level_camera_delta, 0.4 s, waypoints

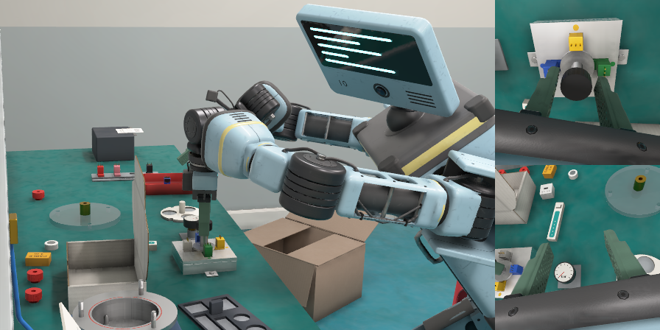R -111 500 1752, -73 59 -35, -43 1 90, 60. L -67 577 1568, 0 100 2, 2 2 -100, 42. Base. Camera 659, 1 27 96, 100 -3 0

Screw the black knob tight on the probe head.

R500500500 L500501500500390498500 B500500500
